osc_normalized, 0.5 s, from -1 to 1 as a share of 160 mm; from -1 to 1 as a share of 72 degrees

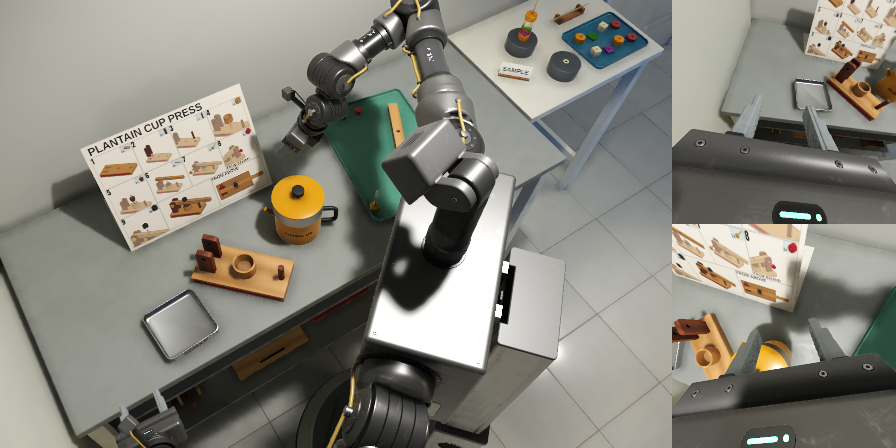R 449 -429 219, 48 -6 -88, -19 -98 -3, 64. L 512 269 233, 62 -61 -50, -71 -71 -1, 54. Base. Camera 119 506 1435, 10 -52 -85, -96 -27 5

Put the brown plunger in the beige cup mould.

[-0.457, -0.567, 0.008, 0.026, 0.044, -0.154, -0.15, 0.000, 0.000, 0.000, 0.000, 0.000, 0.000, 0.02, 0.000, 0.000, 0.000]
